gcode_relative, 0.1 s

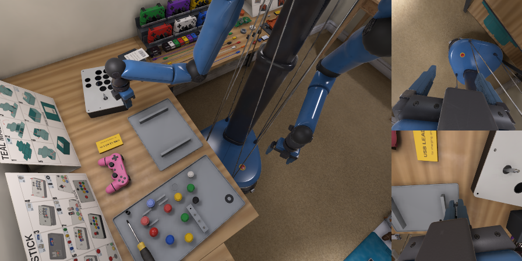R 338 -510 899, 1 1 -100, -35 -94 -1, 8. L 180 216 792, 0 0 -100, 0 -100 0, 94. Base. Camera 739 -33 1734, -45 -15 -88, -45 89 8

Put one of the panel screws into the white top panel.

T1 G91 G1 X-7.6 Y-13.6 Z-9.0 A0.0 B0.0 C0.0 S0.0
